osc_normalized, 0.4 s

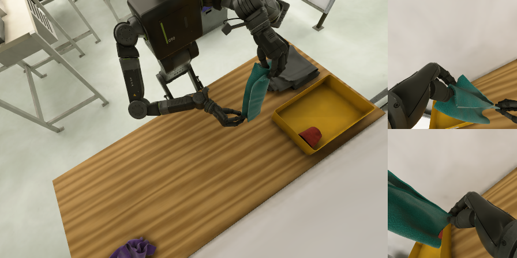R 547 28 1024, 54 84 -10, 84 -53 9, 0, tips 14 39 125, 18 52 126, 4 51 126, -12 47 122, -27 49 109. L 557 97 1270, 27 -2 -96, -96 -7 -26, 2, tips 10 -40 123, 20 -55 125, 3 -59 127, -13 -49 121, -28 -51 109. Base. Camera 813 -283 1786, -41 11 -91, 53 84 -14

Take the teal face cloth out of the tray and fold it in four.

[0.004, -0.136, 0.082, -0.082, -0.145, 0.262, 1.00, 0.000, 0.000, 0.000, 0.000, 0.000, 0.000, 0.000, 0.000, 0.000, 0.000, 0.000, 0.000, 0.000, 0.000, 0.000, -0.006, 0.106, -0.044, -0.047, -0.040, -0.149, 1.00, 0.000, 0.000, 0.000, 0.000, 0.000, 0.000, 0.000, 0.000, 0.000, 0.000, 0.000, 0.000, 0.000, 0.000, 0.000, 0.000, 0.000, 0.000]
